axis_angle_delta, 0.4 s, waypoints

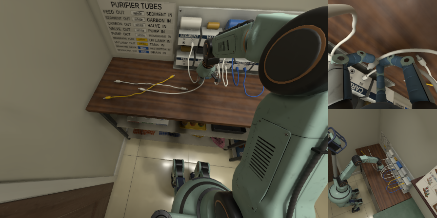R 567 35 59, 27 -8 -96, -13 98 -12, 8, tips 0 -26 131, 4 -2 133, -6 -3 133. Base. Head 6 60. Camera 45 217 565, 49 5 -87, 10 -100 0

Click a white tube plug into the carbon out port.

position: 6.1 -2.9 -1.4; rotation: -0.11 -0.14 0.99 1.8; gripper: 2.3; thumb: 0.0 1.2 -0.6; index: -2.4 -1.0 -2.5; middle: 2.5 -0.9 -2.5
base: 0.0 0.0 0.0
head: 0.0 -0.1
